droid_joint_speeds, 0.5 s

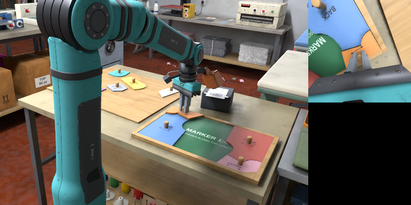R joints 13 -3 116 0 67 20, 582 -124 840, 0 0 -100, 55 83 0, 14. Camera -429 -352 1322, 86 30 -41, 35 -94 5

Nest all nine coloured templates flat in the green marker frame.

[-0.01, 0.01, 0.01, 0.00, -0.02, 0.01, 1.00]
